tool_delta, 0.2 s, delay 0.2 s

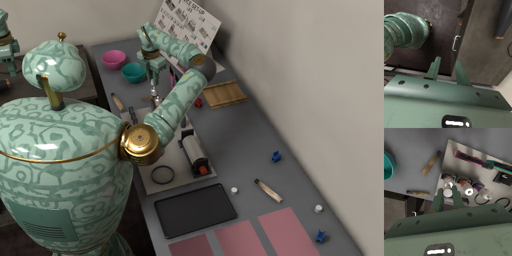R -149 998 1272, 1 100 -1, 76 -1 -65, 20. L -647 897 1205, 0 100 0, -31 0 95, 36. Base. Camera 1160, 0 70 71, 100 0 0

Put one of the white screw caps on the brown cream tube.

R500502500500500500492 L500500500 B500500500
